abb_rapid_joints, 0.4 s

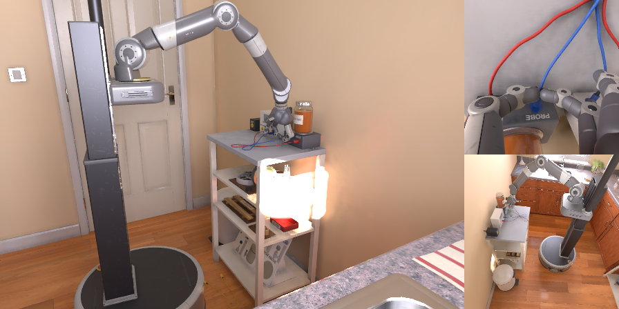R joints 16 63 15 81 -1 33 -128, 733 4 896, 18 26 -95, -25 94 21, 0, tips 0 -14 160, 30 94 176, 0 7 160, -30 95 176. Torso joints 918. Base. Camera -11 -1358 1292, 32 90 -30, 94 -34 -1
MoveAbsJ [16.1,63.2,14.8,81.3,-1.2,33.1,-128.3], vmax, fine, tool0;
g_MoveTo 0.0;
Set_thumb [0.0,-14.5,159.9];
Set_index [30.3,94.3,176.3];
Set_middle [0.0,7.1,160.2];
Set_ring [-30.3,94.6,176.2];
Set_torso [917.8];
Set_base [0.0,0.0,0.0];

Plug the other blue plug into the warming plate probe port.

MoveAbsJ [15.6,63.8,14.6,79.5,-0.2,33.0,-129.0], vmax, fine, tool0;
Set_thumb [0.0,-3.5,152.4];
Set_index [30.3,94.4,176.2];
Set_middle [0.0,-5.6,151.8];
Set_ring [-30.3,94.4,176.3];
Set_torso [918.6];
Set_base [0.1,0.0,0.0];
